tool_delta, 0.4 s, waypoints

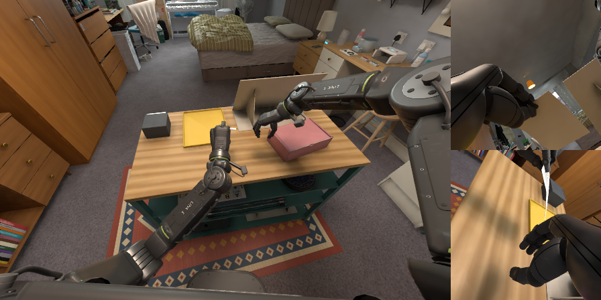R 150 451 470, 0 100 0, -97 0 23, 28, tips 13 19 105, 17 60 105, 3 60 105, -10 60 102, -23 62 92. L -1 389 443, 4 37 93, -2 93 -37, 0, tips 13 -35 103, 20 -41 105, 5 -41 105, -9 -36 47, -18 -35 43. Base. Camera 1403, 0 75 66, 100 1 0

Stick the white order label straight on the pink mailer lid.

R499500501500500500501t500500500i500500500m500500500r500500500l500500500 L500500501500500500501t507465476i492523486m498519486r500500500l500500500 B514375549
